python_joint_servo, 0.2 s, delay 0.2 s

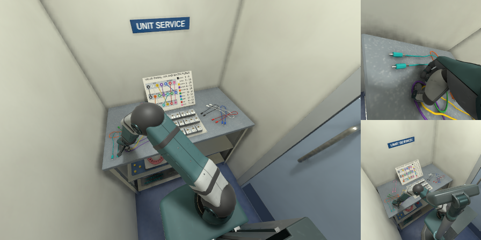R joints -36 45 103 -5 0, 536 367 -4, 0 0 -100, 81 59 0, 10, tips 18 29 107, 18 65 108, 6 44 74. Torso joints 639. Base. Head -19 47. Camera 15 147 740, 65 -22 -73, -32 -95 0
arm.servo_j([-0.631, 0.789, 1.792, -0.087, 0.001])
arm.gripper.move(0.010)
arm.move_thumb(0.018, 0.029, 0.107)
arm.move_index(0.018, 0.065, 0.108)
arm.move_middle(0.006, 0.044, 0.074)
torso.move(0.639)
base.move(0.000, 0.000, 0.000)
head.move(-0.327, 0.820)

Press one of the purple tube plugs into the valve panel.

arm.gripper.move(0.002)
arm.move_thumb(0.018, 0.034, 0.107)
arm.move_index(0.019, 0.057, 0.108)
